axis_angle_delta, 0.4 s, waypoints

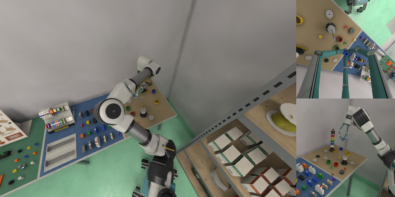R 366 -523 321, 23 23 -95, 65 69 33, 16, tips 0 -14 198, 13 7 198, -13 7 198. Base. Head -74 53. Camera 130 -78 948, 17 -58 -80, -96 -28 0

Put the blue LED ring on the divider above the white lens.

position: -3.9 -1.9 1.7; rotation: 0.12 0.99 0.05 0.2; gripper: 0.2; thumb: 0.0 1.0 -0.3; index: -1.4 -0.8 -0.5; middle: 1.3 -0.6 -0.5
base: 0.0 0.0 0.0
